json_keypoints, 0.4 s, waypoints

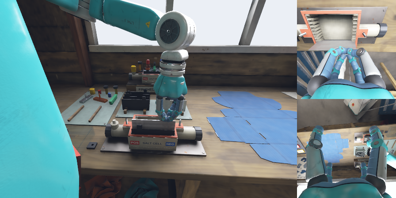R 418 29 480, 0 0 -100, 0 100 0, 126, tips 0 -73 123, 72 0 123, 0 72 123, -72 0 123. L 346 266 114, -4 -1 -100, 100 7 -4, 0, tips 0 6 122, 6 0 122, 0 -6 123, -6 0 123. Base. Head 53 28. Camera 132 73 324, 54 70 -47, 79 -61 0
{"right": {"points": [418.0, 29.2, 600.5, 417.8, -43.7, 480.4, 417.8, 102.4, 480.5], "thumb": [0.0, -72.6, 123.2], "index": [72.4, 0.0, 123.3], "middle": [0.0, 72.4, 123.3], "ring": [-72.4, 0.0, 123.3]}, "left": {"points": [350.9, 267.1, 234.2, 355.9, 266.9, 113.9, 336.0, 265.5, 114.8], "thumb": [0.0, 6.3, 122.0], "index": [6.3, 0.0, 122.3], "middle": [0.0, -6.4, 122.6], "ring": [-6.4, 0.0, 122.6]}, "base": [0.0, 0.0, 0.000], "head": [0.917, 0.489]}

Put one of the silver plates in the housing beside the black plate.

{"right": {"points": [418.4, 29.2, 600.3, 418.1, -43.8, 480.3, 418.1, 102.3, 480.4], "middle": [0.0, 72.3, 123.3]}, "left": {"points": [350.0, 267.4, 208.5, 355.1, 267.2, 88.1, 335.1, 265.7, 89.0], "thumb": [0.0, -11.8, 109.0], "index": [-20.7, 0.0, 100.3], "middle": [-1.0, 21.6, 100.6], "ring": [21.6, 0.0, 100.5]}, "base": [-0.3, 0.0, 0.000]}
